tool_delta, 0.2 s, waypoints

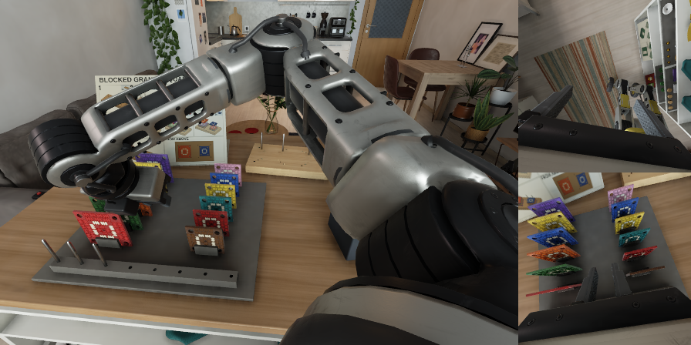R -197 305 355, 7 82 57, 99 -1 -11, 26. L -397 207 -204, 0 100 0, 60 0 80, 110. Base. Head -53 34. Camera 447, 0 56 83, 100 0 0

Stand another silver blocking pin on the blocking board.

R471459478502500499500 L500500500500500500500 B500500500 E501500
